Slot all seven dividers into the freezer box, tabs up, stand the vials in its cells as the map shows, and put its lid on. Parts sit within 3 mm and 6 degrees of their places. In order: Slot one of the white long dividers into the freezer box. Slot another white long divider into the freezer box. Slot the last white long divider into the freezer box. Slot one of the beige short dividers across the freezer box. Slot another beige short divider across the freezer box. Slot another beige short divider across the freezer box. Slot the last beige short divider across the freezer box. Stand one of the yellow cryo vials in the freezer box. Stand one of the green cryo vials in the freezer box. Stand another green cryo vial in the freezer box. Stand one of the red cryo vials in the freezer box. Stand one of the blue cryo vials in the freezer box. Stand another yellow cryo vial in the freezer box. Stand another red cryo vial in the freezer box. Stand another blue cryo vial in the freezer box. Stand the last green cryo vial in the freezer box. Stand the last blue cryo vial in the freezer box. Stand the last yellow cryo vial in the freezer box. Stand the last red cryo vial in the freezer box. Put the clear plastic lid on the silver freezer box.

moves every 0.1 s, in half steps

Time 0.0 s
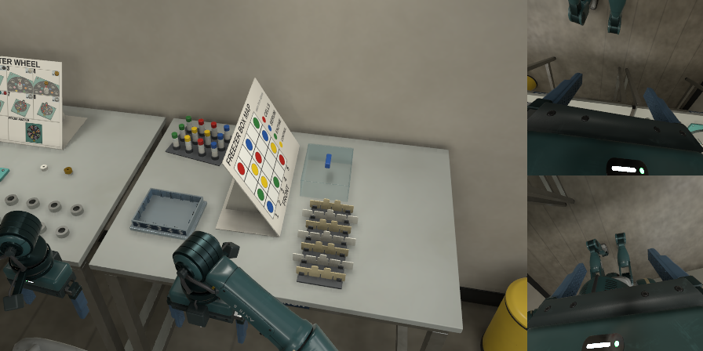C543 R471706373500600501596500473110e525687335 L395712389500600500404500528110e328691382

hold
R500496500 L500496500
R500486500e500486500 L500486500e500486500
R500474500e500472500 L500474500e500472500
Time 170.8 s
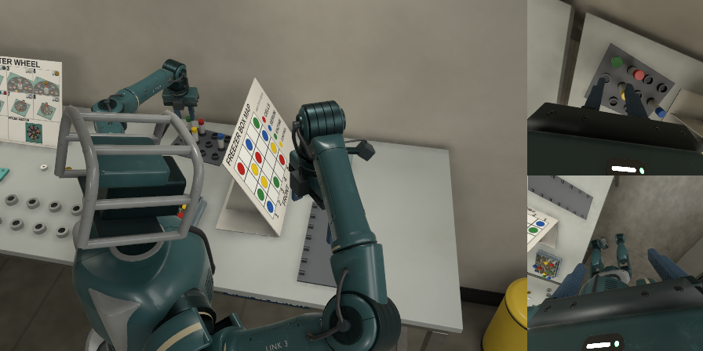C543 R518669408501600500548500412110e529650343 L427756607502598521600500492036e393697528

L499502554504482500500
L500500534503490499500
L501500516502496501500
hold
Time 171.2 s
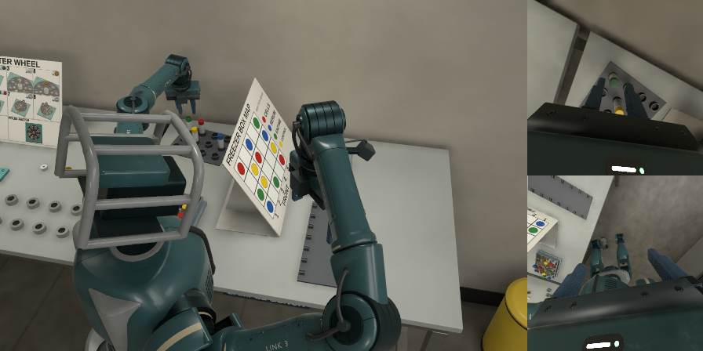C543 R518669408501600500548500412110e530650343 L427757615500597522600500501036e406698531

hold
hold
hold
L500512500
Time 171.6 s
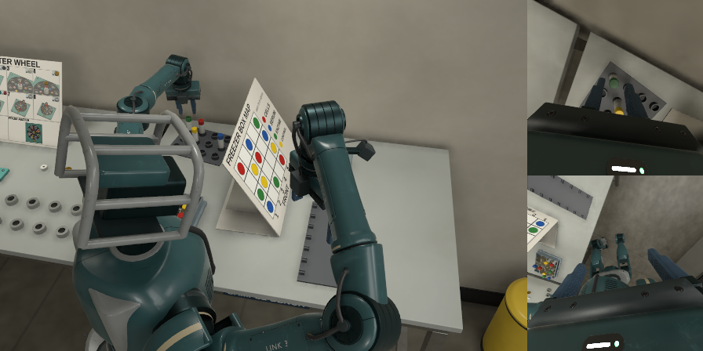C543 R518669408500600500548500412110e530650343 L427757615500597523600500501036e406698531

L498524499
L498532499
L500534500
L500526500
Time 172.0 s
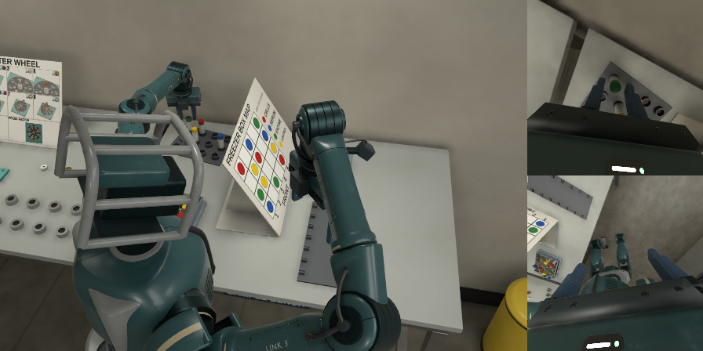C543 R518669408500600500548500412110e530650343 L427764615500597523600500501036e406700531

L500516500
L500506500
hold
hold
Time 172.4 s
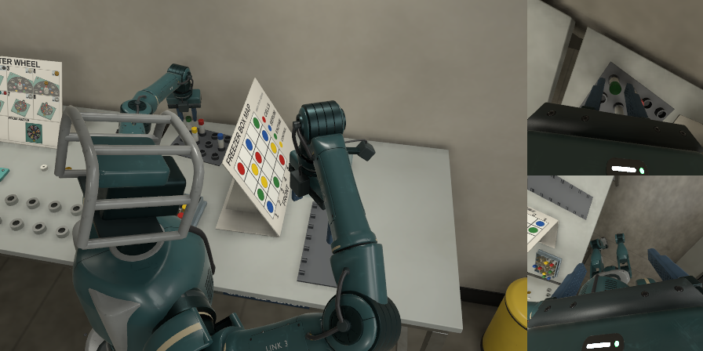C543 R518669408500600500548500412110e530650343 L427765615500597523600500501036e407701531

L500500500499500502477
hold
hold
hold
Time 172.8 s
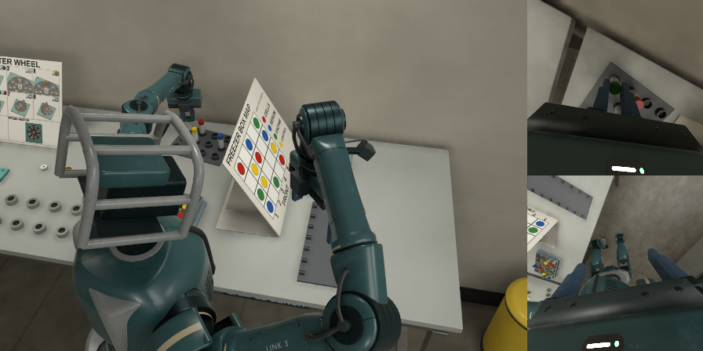C543 R518669408500600500548500412110e530650343 L427765615499597522600501501019e408701531

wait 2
L500498500
L500482500
L500462500
L499436497
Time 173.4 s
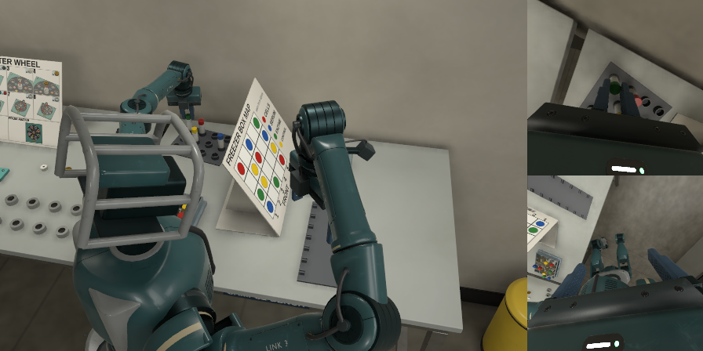C543 R518669408500600500548500412110e530650343 L427761615499597522600501501019e407699531

L500422491498502499500
L503432472498508499500e449472489
L507454452500516500500e421484484
L511480427500522500500
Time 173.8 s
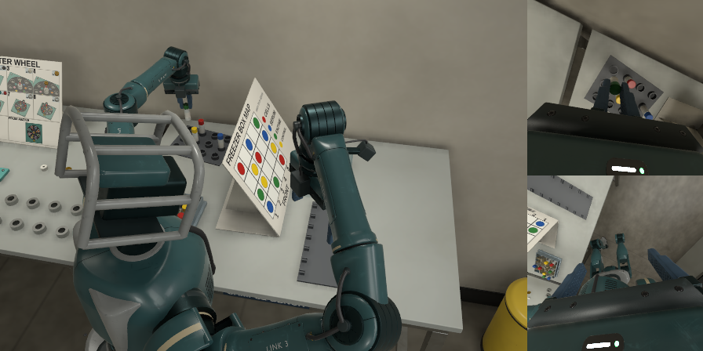C543 R518669408500600500548500412110e530650343 L428747610500597523600501495019e396694529

L514496408498528499500
L517502398498532499500
L517502394498534499500
L518502392498534499500
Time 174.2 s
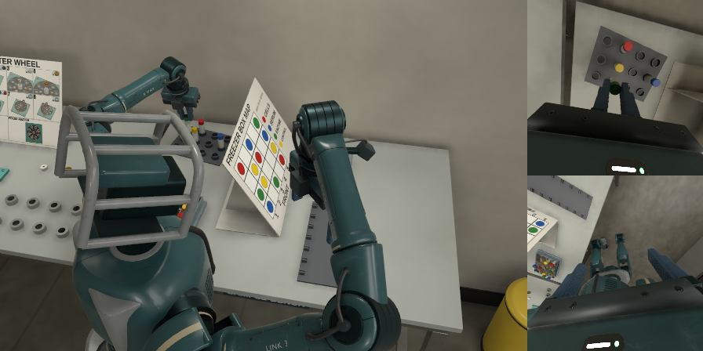C543 R518669408500600500548500412110e530650343 L431746589506597522596500473019e377700522

L518504392497534501500e445530463
L518504392497534501500e456528468
L519504390498534499500e460524468
L517504389498536499500e463522467
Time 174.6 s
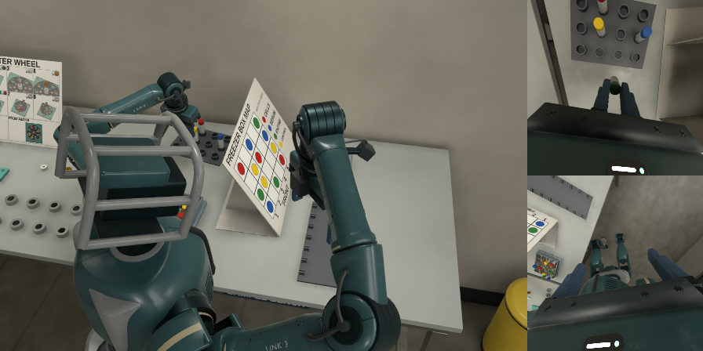C543 R518669408500600500548500412110e529650343 L434747566511597520587501451019e367706514

L518502392498536499500e472516472
L516504391497534501500e474516473
L517504389497534501500e477516475
L519502390498534499500
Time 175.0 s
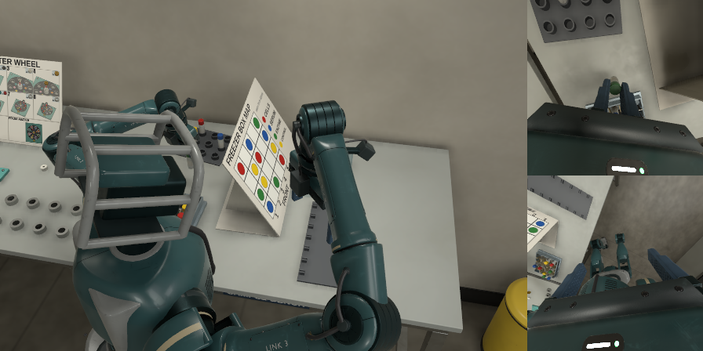C543 R518669408500600500548500412110e530650343 L438747543515597517572501431019e361710508

L517502394497534501500
L514502404497530501500
L511502422497526501500e492506494
L508502446498518499500e496506495
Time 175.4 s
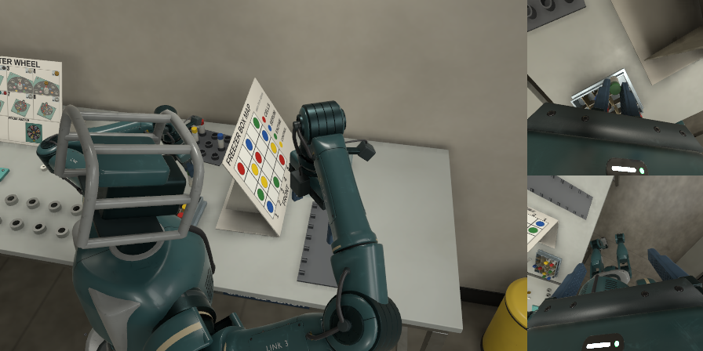C543 R518669408500600500548500412110e530650343 L441747523519597513556501417019e358711505

L506502467498510499500e503504499
L504500484498506499500
hold
hold
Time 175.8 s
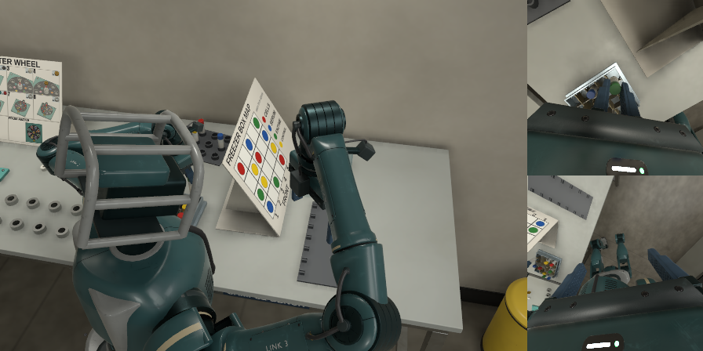C543 R518669408500600500548500412110e530650343 L442747519520597511551500414019e358712505

hold
L500500500
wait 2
L500520500
L499544502
L499560502
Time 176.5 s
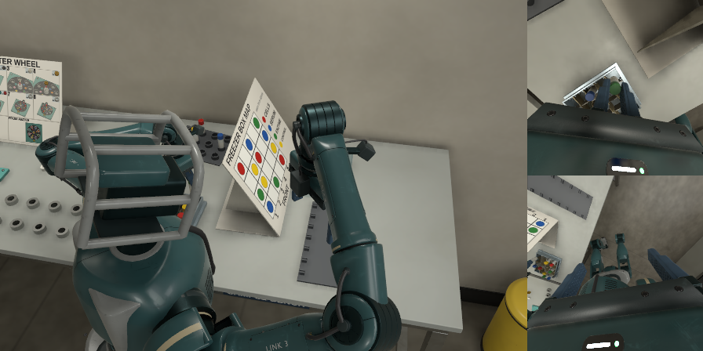C543 R518669408500600500548500412110e530650343 L442752519520597511551499414019e357711504

L499562502e489500490
L500548500e494502495
L500530500e499504497
Le498500499
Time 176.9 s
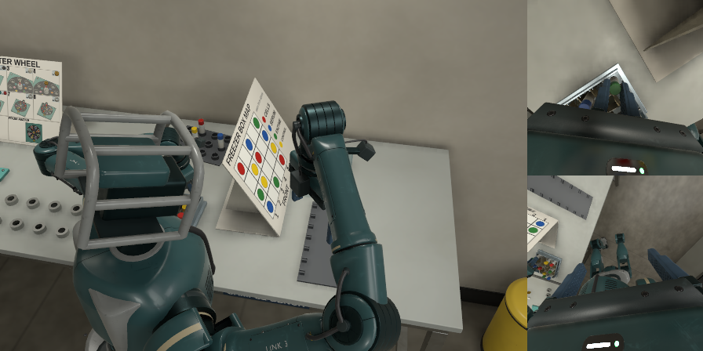C543 R518669408500600500548500412110e529650343 L442762519520597511551499414019e356711503

L500504500500498500515
L499500497500498500508
hold
L500500500
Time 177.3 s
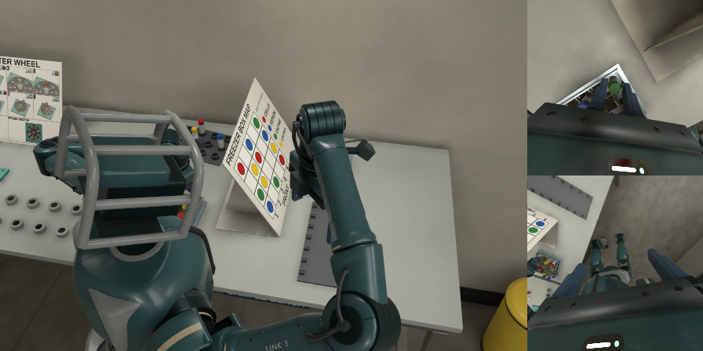C543 R518669408500600500548500412110e529650343 L442762519520597511552499414027e356711503

hold
hold
hold
L500478500
L501458503
